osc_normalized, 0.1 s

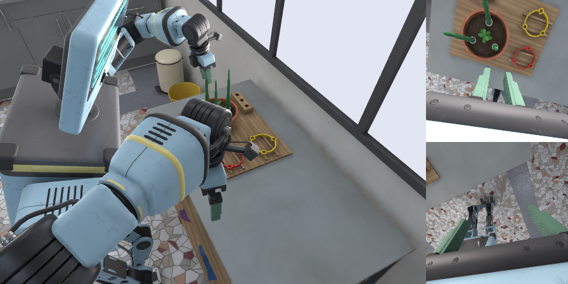R 345 -260 436, 0 0 -100, 0 -100 0, 110. L 473 313 340, 17 5 -98, 25 -97 0, 26. Base. Camera 268 -630 986, 16 68 -72, 97 -24 -1

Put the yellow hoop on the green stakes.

[0.000, 0.000, 0.000, 0.000, 0.000, 0.000, -1.00, 0.000, 0.000, 0.000, 0.000, 0.000, 0.000, 0.54, 0.022, -0.107, 0.026]
